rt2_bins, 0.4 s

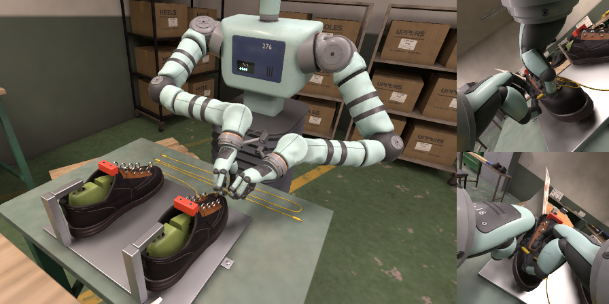R 493 134 88, 19 26 -95, 98 -2 19, 6, tips 14 26 90, 15 53 92, 5 36 62. L 499 158 84, 49 -28 -82, -83 13 -54, 0, tips 14 -33 90, 17 -43 92, 6 -37 53. Base. Camera 927 361 491, -76 -41 -50, -50 86 6

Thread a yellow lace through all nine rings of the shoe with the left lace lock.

0 128 130 123 124 131 127 249 128 131 128 128 125 128 128 128 128 128 128 128 128 128 128 255 128 128 128 128 128 128 128 128 128 128 128 128
